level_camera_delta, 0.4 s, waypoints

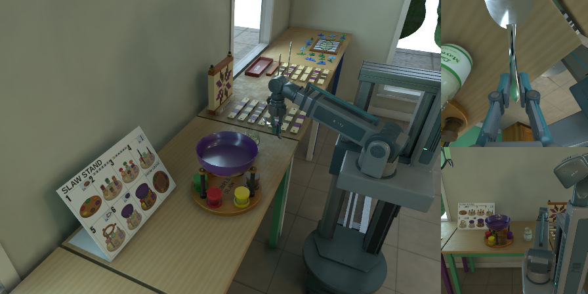R 272 868 1371, 5 99 -13, 95 0 31, 12. Base. Camera 971, 0 58 82, 100 0 0

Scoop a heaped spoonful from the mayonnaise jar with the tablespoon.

R478466490496541500488 B500500500
